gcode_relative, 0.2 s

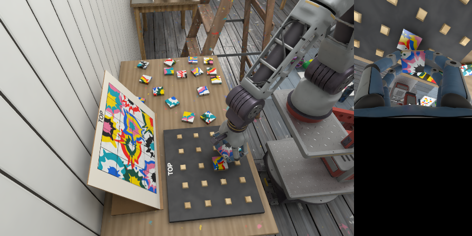R 686 186 76, 1 0 -100, 45 -89 0, 45, tips 19 -30 146, 18 31 146, -18 31 146, -18 -31 146. Camera 896 555 746, -5 -62 -78, -100 9 -1

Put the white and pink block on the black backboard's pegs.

G91 G1 X-14.7 Y52.6 Z0.2 A0.2 B0.1 C-8.4 S30.6
